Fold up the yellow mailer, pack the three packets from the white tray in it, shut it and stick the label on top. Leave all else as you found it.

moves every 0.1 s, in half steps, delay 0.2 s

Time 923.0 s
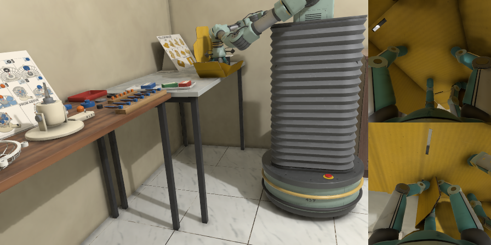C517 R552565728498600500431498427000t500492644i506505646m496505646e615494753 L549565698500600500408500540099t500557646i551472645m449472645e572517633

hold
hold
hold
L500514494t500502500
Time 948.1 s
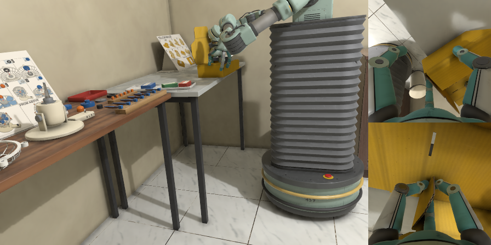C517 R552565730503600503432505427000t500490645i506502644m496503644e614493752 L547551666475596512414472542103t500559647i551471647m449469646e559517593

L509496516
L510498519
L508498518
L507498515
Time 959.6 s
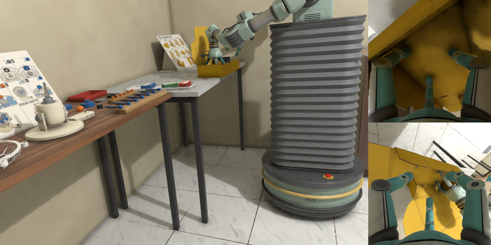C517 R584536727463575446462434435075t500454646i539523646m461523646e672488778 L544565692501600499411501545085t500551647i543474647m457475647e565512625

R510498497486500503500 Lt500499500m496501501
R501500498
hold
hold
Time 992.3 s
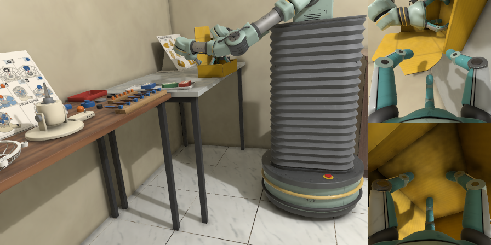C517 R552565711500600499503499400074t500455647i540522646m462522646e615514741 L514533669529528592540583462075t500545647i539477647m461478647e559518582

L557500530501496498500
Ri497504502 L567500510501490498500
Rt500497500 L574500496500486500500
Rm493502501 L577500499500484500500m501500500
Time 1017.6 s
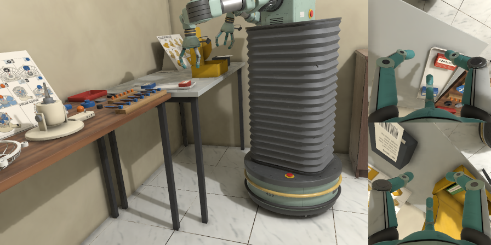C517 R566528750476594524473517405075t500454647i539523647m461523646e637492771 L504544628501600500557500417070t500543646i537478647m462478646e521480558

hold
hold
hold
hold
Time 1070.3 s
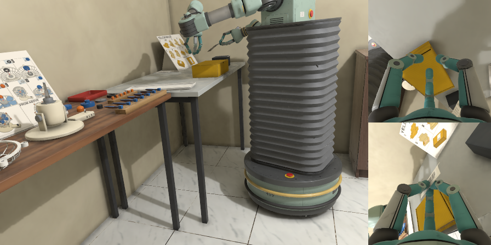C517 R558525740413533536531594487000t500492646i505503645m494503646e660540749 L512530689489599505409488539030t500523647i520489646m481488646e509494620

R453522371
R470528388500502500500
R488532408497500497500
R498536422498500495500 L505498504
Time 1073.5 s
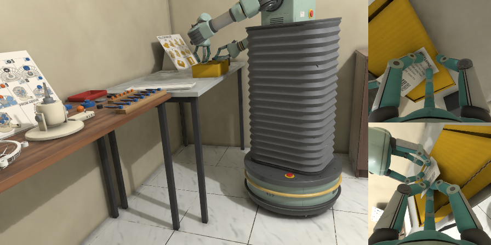C517 R548544705415537537534593485000t500492646i505504646m494503646e647554722 L526546715489599505409488539029t500523647i520489646m481489646e520505645

Rt500497499i503501499m497502499 Li500499502m498500502
Rt500496499i503502499m496502499
Rt500491500i509505500m489506500
Ri511505502m488506501
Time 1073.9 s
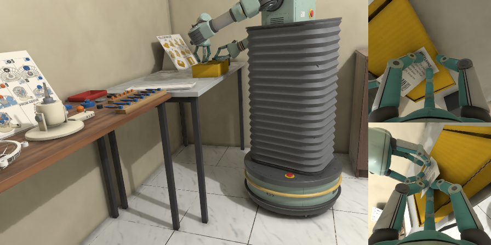C517 R548544705415537537534593485005t500488646i508506645m492505646e647554722 L526546715489599505409488540029t500523647i520489646m481489646e520505645

Ri511505502m487506501 Lm497499502
Ri505502501m489504501 Li500498502
Ri501500500m491503501 Lm496500502
Ri498499500m493501501 Li500497502m495500502
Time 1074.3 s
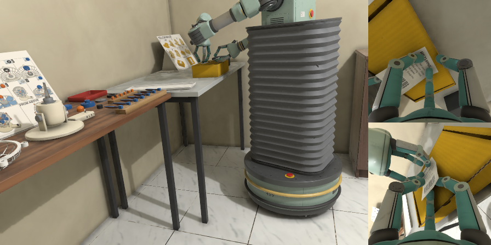C517 R548544705415537537534593485026t500480646i519511647m483512646e647554722 L526546715489599505409488540029t500523647i520490646m482488646e520505645

Li500496502
Rm496499501 Li501496502
Rm497499502 Li501495502m495501502
Rm499498501 Lm494501502
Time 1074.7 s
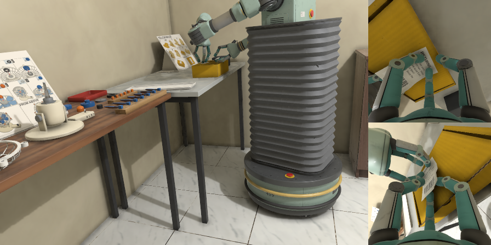C517 R548544705415537537534593485027t500480646i518510647m480512646e647554722 L526546715489599505409488540029t500523647i519490646m482488646e520505645

Rm504498500
R502498501m505498499 Li502494502m494501502
hold
R509498499 Lm493502502
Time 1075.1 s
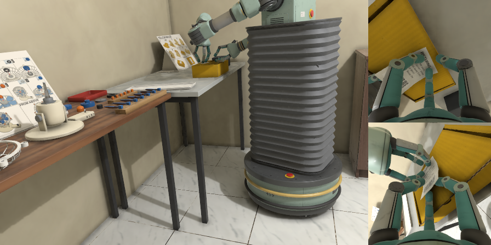C517 R548544705415537537534593485025t500480646i517510647m480510647e647554722 L526546715489599505409488540029t500523647i519490646m481488646e520505645

R515498495
R523500491m501500500 Li502493502
R528500487
R535498486e518506498 Li503493503
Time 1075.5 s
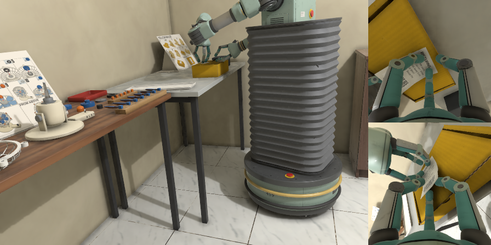C517 R550544704415537537534593485024t500480646i517510647m482510646e649554722 L526546715489599505409488540029t500523647i519490646m481488646e520505645

R541496483e515502506 Lm492502503
R544492491500504500500e515502506 Li503492503
R544490504500508500500e514500508
R537482531500516500500e512502502 Li504492502m492502502
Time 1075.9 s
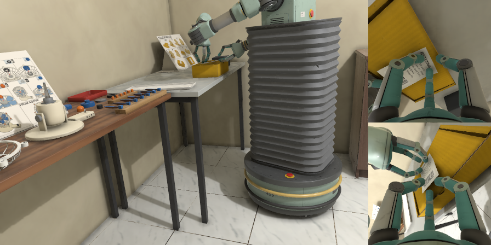C517 R556544702415537537534593485024t500480646i517510647m483510646e652555722 L526546715489599505409488540029t500523647i519490646m481488646e520505645

R529474558500524500500e506502500
R522468577500528500500
R518466582500530500500 Li504492503
R513476561500522500500
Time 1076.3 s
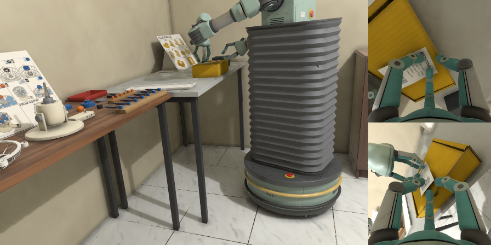C517 R562541709419537546532593482024t500480646i517510647m483510646e653555722 L526546715489599505409488540029t500523647i519489646m481489646e520505645

R509486533 Li504491503m492501503
Lm492501503
Li505491503
Lm492500503
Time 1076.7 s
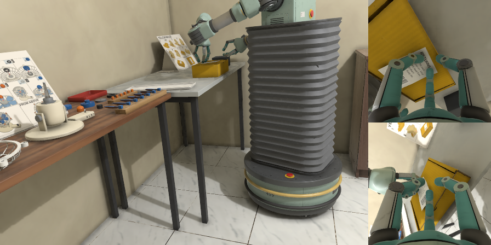C517 R563538717424537553531593479024t500480646i517510647m483510646e653556721 L526546715489599505409488540029t500523647i519489646m480489646e520505645

R500498500
hold
hold
R498498499
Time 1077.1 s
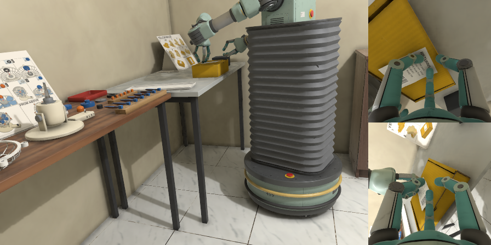C517 R563538717424537554531593479024t500480646i517510647m483510646e653556721 L526546715489599505409488540029t500523647i519488646m480489647e520505645

Li506492503
Lm491499503
hold
hold
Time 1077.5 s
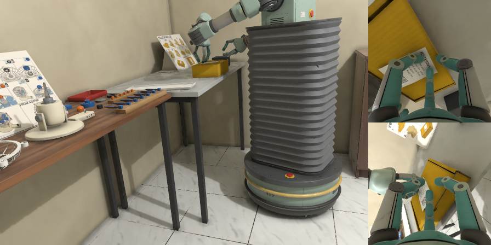C517 R563538717424537554530593479024t500480646i517510647m483510646e653556721 L526546715489599505409488540029t500523647i519488646m480489647e520505645

R509490538500510500500t500491500i507504500m492505500 L505514487
R518482575500518500500t500482500i515508500m485509500 L507512475
R526476606500524500500t500483500i515508500m486509500 L517512468i507492503
R529472616500526500500t500490500 L528512466m494496502
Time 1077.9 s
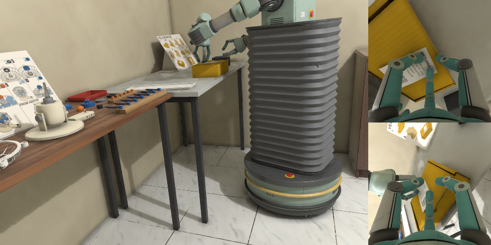C517 R564537722426537556530593477040t500471646i524514647m476514646e653555722 L526546714489599506409488540031t500523647i519487646m477492647e519505644

R529472616500526500500 L541512466
R529472609500526500500 L551512466i508494503m499492502e500508489
R521480579m499500500 L559512469m501491502e502508494
L561512470i508493504m502491502e503508499
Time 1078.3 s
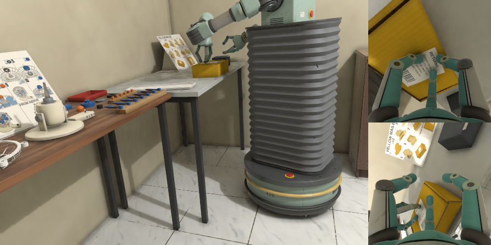C517 R568533741435538566526593473061t500461646i533519647m467519646e656553728 L530546709489599506409487539033t500523647i519489646m473493647e518505641

R506494513500504500500 L562512472m503492501e502504501
L560510472m501493501e501502503
L557508473m502493501e501500503
R501498498 L547502477i505491503m502492501e502498505
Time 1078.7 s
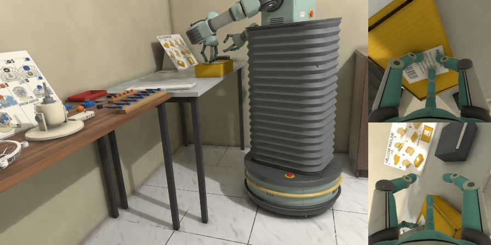C517 R570531747438538569525593472061t500461646i534519647m467519646e656552730 L539546705488599506409487539033t500523647i522490647m476492647e517504640

L525494490i504490503m503492500
L495488509m504492500
L456486532i503492502m503497499
L424488553i501496501m501503499
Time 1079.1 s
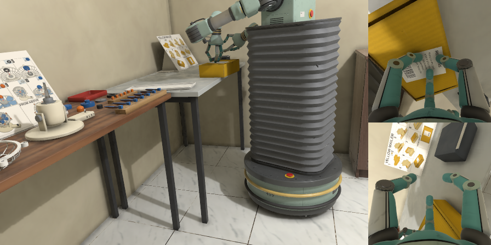C517 R570532747438538569525593472061t500461646i534519647m467519646e656552730 L544546704489599505409488540036t500523647i523484649m479484648e517502641

L409492564i497504498m500505499e517514528
L412496563i495507498e523520535
L434504543i496507498
L458510525
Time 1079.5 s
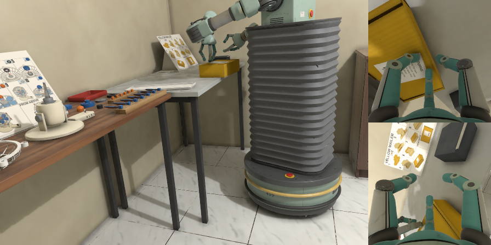C517 R570532747438538569525593472061t500461646i534519647m467519646e656552729 L531545713490599505409489539034t500523647i523484648m479487647e519503645

L482516508i499502499
L498516499
R501498498 L519512490
L536506484
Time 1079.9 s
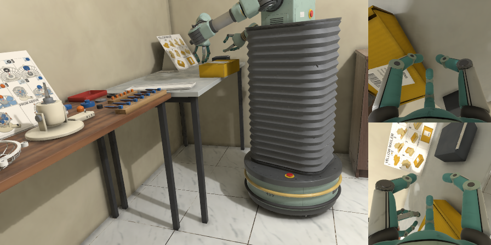C517 R570532747438538569525593472061t500461646i534519647m467519646e656552729 L525547716489599505409488540031t500523647i520488647m479488647e521506646

L549500478
L554498476
L557496475
L557498475
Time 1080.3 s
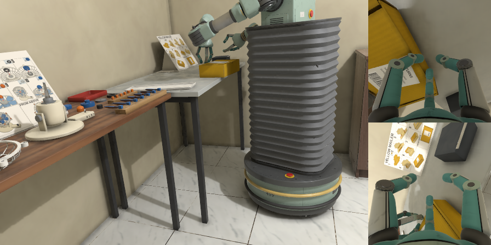C517 R570532747438538569525593472061t500461646i534519647m467519646e656552730 L532548714489599505409488540030t500523647i520490647m479488647e520506645

L557498475i500498500e499496502
L556498476e501498503
L556498476e502498505
L553498478i501497501e502496507
